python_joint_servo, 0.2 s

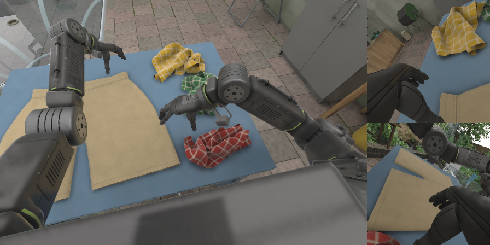R joints 30 43 -39 135 70 -72 0, 353 -47 906, -10 20 -97, 37 92 15, 81, tips 13 -10 103, 18 89 104, 3 90 105, -11 90 102, -24 88 86. L joints 59 4 -8 47 32 -76 -38, 703 148 872, 0 0 -100, -76 65 0, 81, tips 13 10 103, 18 -89 104, 3 -90 105, -11 -90 102, -24 -88 86. Torso joints 677. Base. Head -12 60. Camera 119 -14 1330, 49 -10 -87, -21 -98 0
right.servo_j([0.517, 0.744, -0.679, 2.349, 1.227, -1.253, -0.001])
right.gripper.move(0.081)
right.move_thumb(0.013, -0.010, 0.103)
right.move_index(0.018, 0.089, 0.104)
right.move_middle(0.003, 0.090, 0.105)
right.move_ring(-0.011, 0.090, 0.102)
right.move_little(-0.024, 0.088, 0.086)
left.servo_j([1.022, 0.076, -0.131, 0.824, 0.550, -1.318, -0.656])
left.gripper.move(0.081)
left.move_thumb(0.013, 0.010, 0.103)
left.move_index(0.018, -0.089, 0.104)
left.move_middle(0.003, -0.090, 0.105)
left.move_ring(-0.011, -0.090, 0.102)
left.move_little(-0.024, -0.088, 0.086)
torso.move(0.677)
base.move(0.000, 0.000, 0.000)
head.move(-0.208, 1.049)

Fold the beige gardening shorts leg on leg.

right.servo_j([0.698, 0.682, -0.924, 2.363, 1.206, -1.268, -0.051])
left.servo_j([1.022, 0.076, -0.131, 0.825, 0.551, -1.320, -0.656])
head.move(-0.211, 1.047)
